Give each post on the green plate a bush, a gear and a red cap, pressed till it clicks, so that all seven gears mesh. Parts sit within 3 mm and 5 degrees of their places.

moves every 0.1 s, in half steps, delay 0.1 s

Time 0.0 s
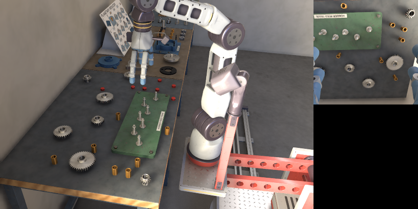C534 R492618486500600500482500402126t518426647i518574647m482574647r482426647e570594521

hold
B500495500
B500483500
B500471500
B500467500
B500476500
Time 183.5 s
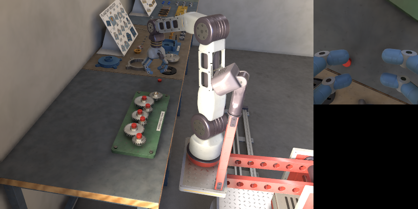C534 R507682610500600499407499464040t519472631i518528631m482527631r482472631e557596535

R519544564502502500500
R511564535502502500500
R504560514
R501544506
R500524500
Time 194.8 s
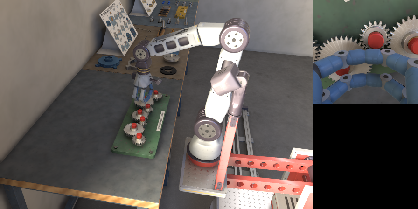C534 R492687541500600501458501409000t519494629i518504630m482505630r482495630e577595516

R502526488
R500534498
R500544500
R500544500t500515491i500477484
Rt500515494i500477487
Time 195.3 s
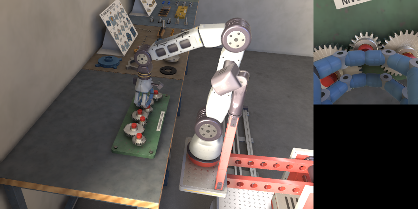C534 R493690538500600500463500407000t519494625i518505626m482505630r482495630e578595517

R500540500i500477488
R500534500
R500510500
R497484496
R480478471502494502500t500515492i500477485
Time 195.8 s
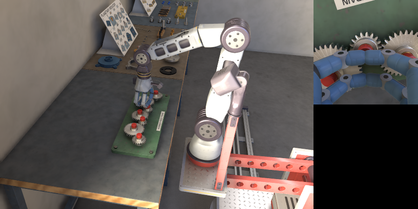C534 R493689538501600499463500407000t519494629i518504629m482505630r482495630e578595517

R462482447502488502500t500515489i500477482
R459496441500486502500
R466504450498488502500
R480516473
R493524491
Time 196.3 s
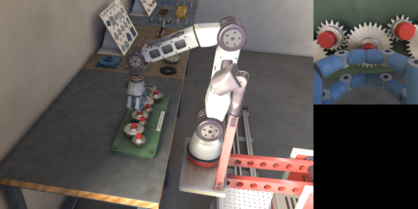C534 R484687525500600500472500404000t519495630i518504630m482505630r482495630e574595519

R500534500500500500500
R500544500
R500544502i500477484
Rt500514493i500477487
hold
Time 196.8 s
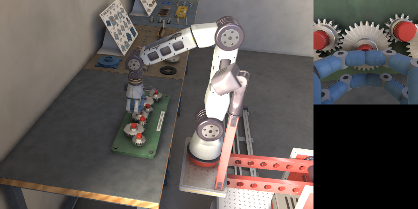C534 R484690525501600500472500404000t519494625i518505625m482505630r482495630e571594519

R500534500i500477488
R500508500
R500484500
R500480502i500477485
Rt499515490i500477483
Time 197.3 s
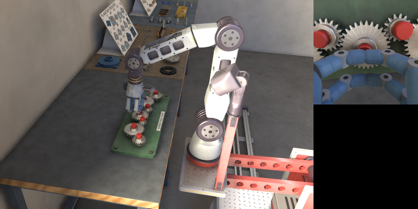C534 R484688525501600500472500404000t519494629i518504629m482505630r482495630e572595519

hold
hold
R508496469500490500500t500515489i500477482
R515492437500482500500
R517498433500482500500
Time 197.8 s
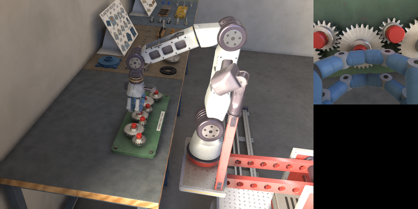C534 R485687521500600500477500403000t518494629i518504630m482505630r482495630e574595519

R514506445500484500500t501511492i500482487m500480485r500520486
R510518468498490500500t501507495i500488491m500486490r500514490
R503526490t500502498i500494496m500492495r500508495
R500534500t500498499i500500499m500498498r500502498
R500542500t500502499i500496498m500494495r500506496
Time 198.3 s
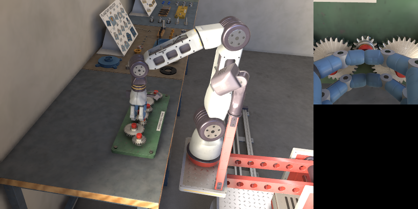C534 R488689511500600500486500401000t519493628i518504628m482505631r482495630e576595520

R500540500t500508497i500487494m500484488r500516489
R500536502t500514496i500480490m500476480r500524481
R500536502m500476480r500524481
R498530500i500479491m500476481
R498506500t500514496
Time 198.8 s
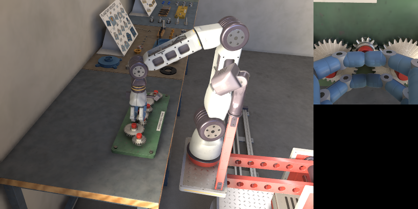C534 R488690511501600499486500401000t519493624i518505624m482505630r482495629e575595520

R495480497i500478490
R480476473501498504500t500515493i500478486m500475481r500524482
R462480447500496502500t500515490i500477483
R457496442500496500500
R465506453500496500500r500525481
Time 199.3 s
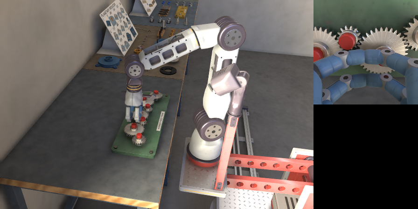C534 R482686504500600500488500401000t519494629i518504629m482505630r482495630e572595520

R482516472
R495524491
R500534500
R500542502
R500542502
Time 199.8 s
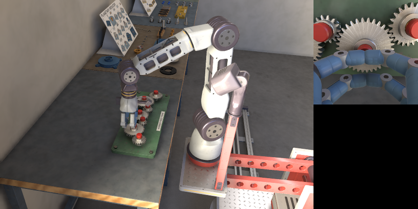C534 R479689499501600500490500401000t519494627i518504627m482505630r482495630e564594519

R500540502t500515493i500478486
Ri500477488
R500532500
R500508500i500477488
R501482494
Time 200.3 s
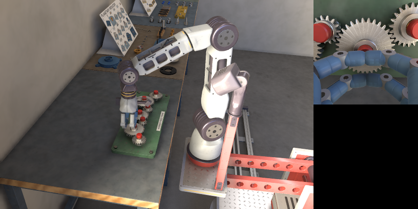C534 R479690499502600499490499401000t519494626i518505626m482505630r482495630e564594518

R513476464i500477485
R526482431t500515489i500477482
R528498425500500502500
R523508438
R513516464
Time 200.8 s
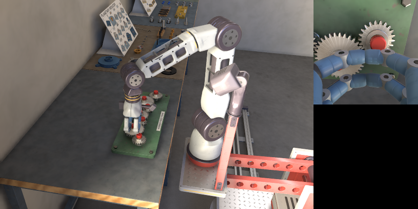C534 R483687485500600500490500401000t519495629i518504630m482505630r482495630e566594519

R504524487
R500534500
R500544502
R502544502t500515491i500477484
Ri500477487
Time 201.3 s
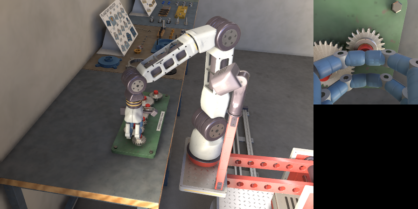C534 R484690482500600499490499401000t519494626i518505626m482505630r482495630e565594518

Rt500514494i500477488
R502534502
R502508502
R500484500
R502482500t500515492i500477485
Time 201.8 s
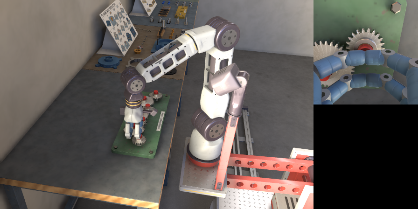C534 R485689482501600499489500401000t519494628i518504628m482505630r482495630e565594518

R500488502t500515490i500478483
Rt500515489i500478482
hold
R500496500r500524481
R500478500t500506494i500488490m500486488r500514489
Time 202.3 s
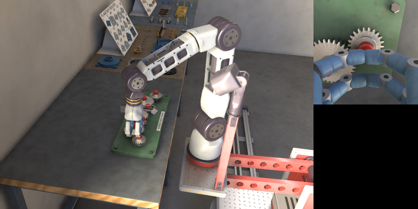C534 R485687482500600500489500401000t519494629i518504629m482505630r482495630e566594519

R500458500t500490501i500509499m500508498r500492498
R504436499t500476501i500524501m500524500r500476500
R508422497t500477502i500525502m500525501r500475502
R516414496t499484501i500521502m500520502r500479502
R525418494
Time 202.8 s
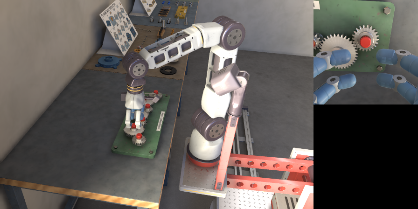C534 R486672482500600500489500401036t519472631i518524630m482526630r482475630e570594521

R536432495i500504500m500503500r500496500
R541450492
R537470493
R530486496
R518496497
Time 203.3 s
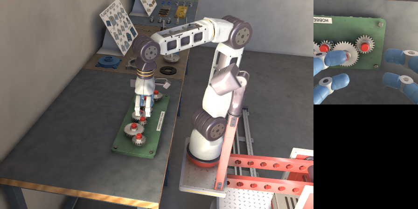C534 R495657480500600500489500401046t518469631i518531630m482531631r482469631e578595525

hold
hold
hold
hold
hold
